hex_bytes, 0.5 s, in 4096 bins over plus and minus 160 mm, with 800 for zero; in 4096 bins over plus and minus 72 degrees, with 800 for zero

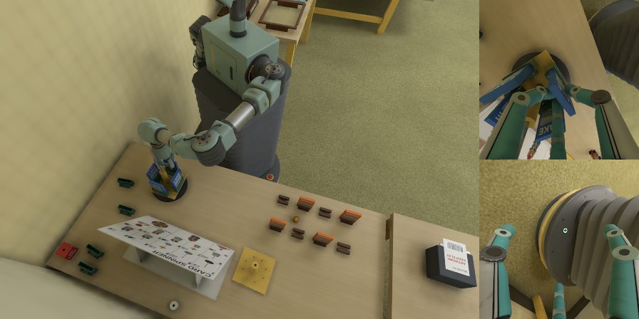R -141 1413 1226, 41 87 -28, 22 -39 -89, 142, tips 0 -82 147, 71 41 147, -71 41 147. L -329 962 591, 4 100 -1, 35 -1 94, 14, tips 0 19 148, 10 -9 144, -10 -9 145. Base. Camera 1820, -1 85 53, 100 1 0

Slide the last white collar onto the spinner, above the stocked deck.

8008008008008008000008008008008008008008008008007FF8017FC800800800C6A80083B7F38687E881A78C7E8808800800800
